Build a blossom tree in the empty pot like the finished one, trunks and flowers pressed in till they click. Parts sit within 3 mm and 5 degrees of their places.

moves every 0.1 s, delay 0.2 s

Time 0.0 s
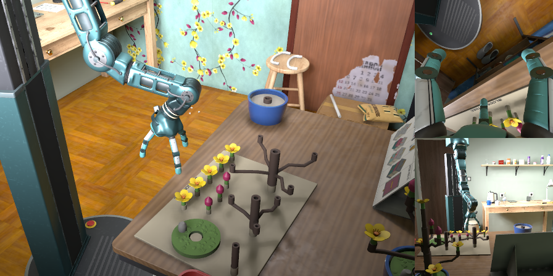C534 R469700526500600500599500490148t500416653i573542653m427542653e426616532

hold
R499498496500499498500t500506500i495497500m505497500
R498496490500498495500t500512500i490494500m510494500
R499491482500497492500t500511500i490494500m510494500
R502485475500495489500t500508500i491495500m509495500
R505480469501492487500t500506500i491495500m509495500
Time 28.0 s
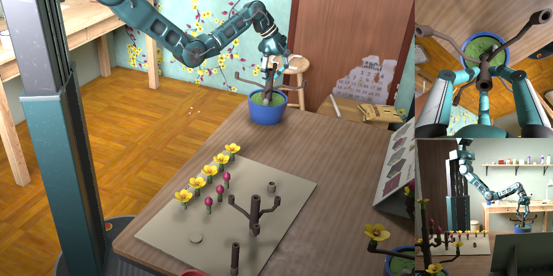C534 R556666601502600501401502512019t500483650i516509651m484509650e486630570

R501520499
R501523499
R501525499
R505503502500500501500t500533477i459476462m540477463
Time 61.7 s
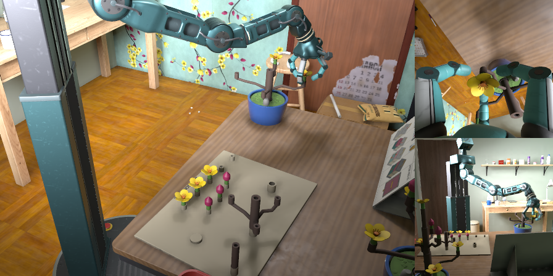C534 R585666592500600500400500493052t500465640i530517640m470517640e506616566

R499485500
R500479500
R500477499
R495477494500504500500
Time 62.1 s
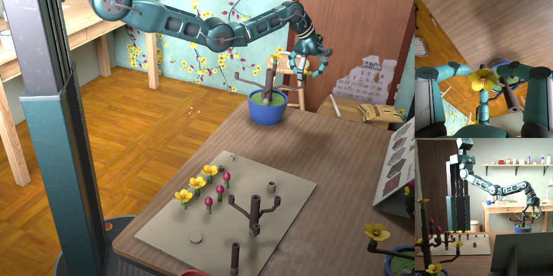C534 R585660592500600500400500493053t500465640i530517640m470517640e507615567

R489480487500509500500
R480490476500513501500
R472500466500515501500
R467508461500517501500
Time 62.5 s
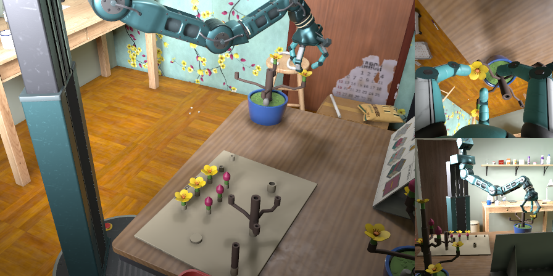C534 R578653584501600500400500507053t500465640i530517640m470517640e505619565

R466513459500518501500
R466517459499519501500
R466519459499519501500
R466520460500518501500
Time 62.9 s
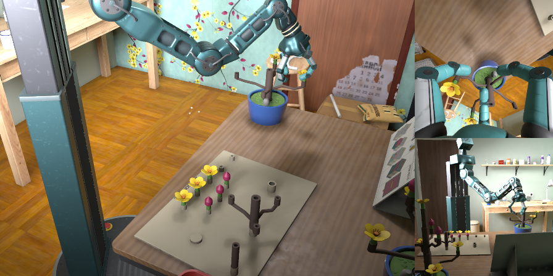C534 R563658567501600500406501534053t500465640i530517640m470517640e496636557

R466520460500518501500
R466520459499519501500
R466518459499519501500
R466517459499518501500
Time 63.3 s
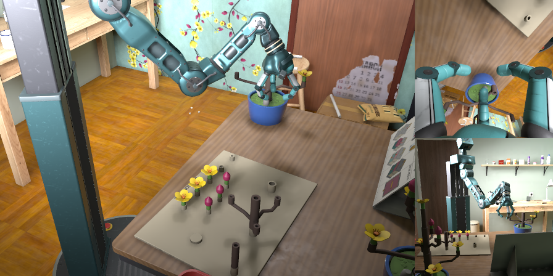C534 R550666552501600501417500556053t500465640i530517640m470517640e484648549

R466516459499518501500
R466514459500519501500
R466513459500518500500
R465512458499518501500
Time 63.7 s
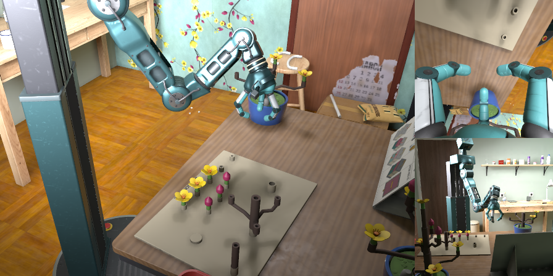C534 R535672534500600501436500577053t500465640i530517640m470517640e473656542

R465510459499518501500
R465509459500519500500
R465508458500518500500
R465506458499518501500
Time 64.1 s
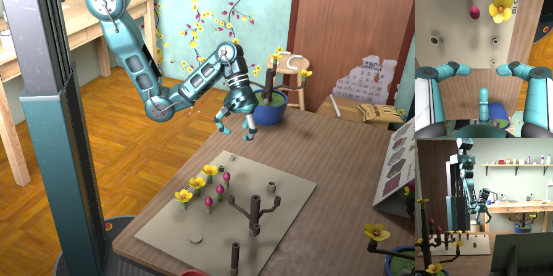C534 R520677516501600501460500592053t500465640i530517640m470517640e461661535

R465505458499518501500
R465505458499518501500
R465506458499518501500
R465507459500518501500
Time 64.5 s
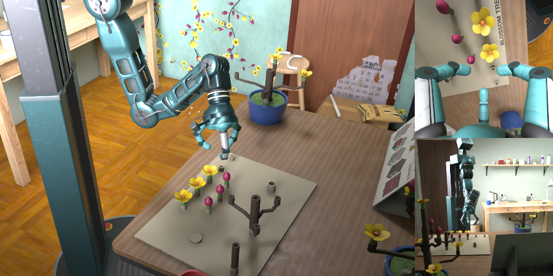C534 R502680495500600500490500599053t500465640i530517640m470517640e453663531

R466509459500518500500
R468511461499517500500
R472514466499516501500
R480516476499512501500
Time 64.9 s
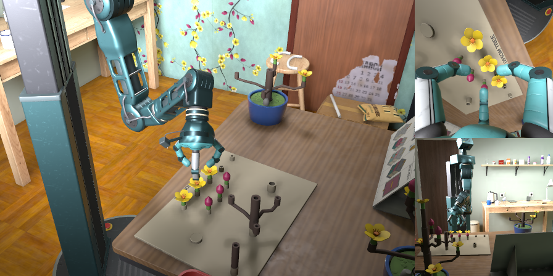C534 R487684478501600501516499599053t500465640i530517640m470517640e447664528

R489516486499508501500
R496511495499504500500
R499506499499502500500
hold
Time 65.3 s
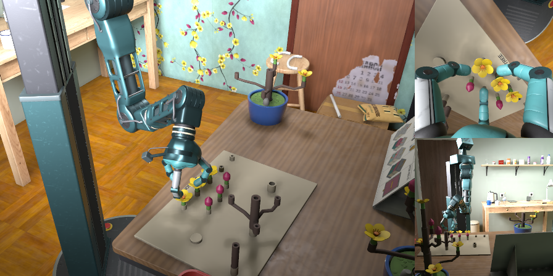C534 R483690472500600500527500596053t500465640i530517640m470517640e445664528

hold
hold
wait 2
R500508500
R499516499
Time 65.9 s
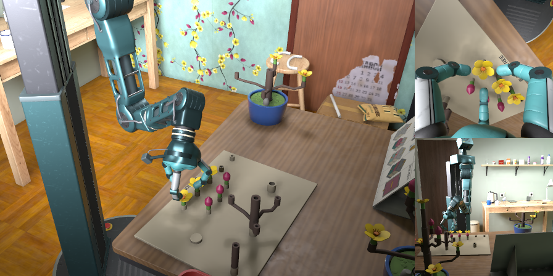C534 R483690472500600500527500596053t500465640i530517640m470517640e445664528

R499520500
R500520500t500503497i498499497m502499497
R500518500t500506496i496498497m504498497
R500515500m504498497
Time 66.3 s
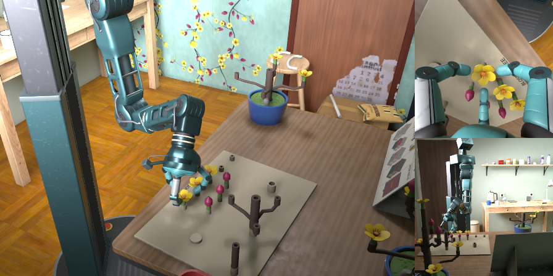C534 R483697472500600500527500596052t500465640i530517640m470517640e442664530

R500509500t500502499i496498499m504498499
R500504500i495497500m504498500
R500502500i495497500m504497500
Rt500501500i495497500m505497500
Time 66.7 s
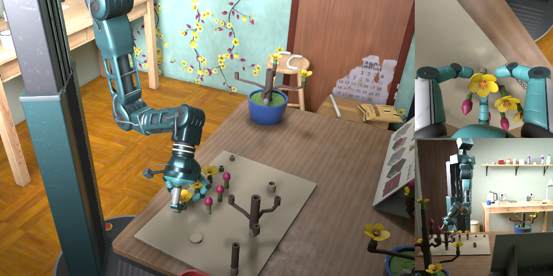C534 R483702472500600500527500596042t500471636i525515637m475515637e441665531

Rt500506500i495497500m505497500
Ri495497500m505497500
Rt500505500i495497500m505497500
Rt500504500i495497500m505497500
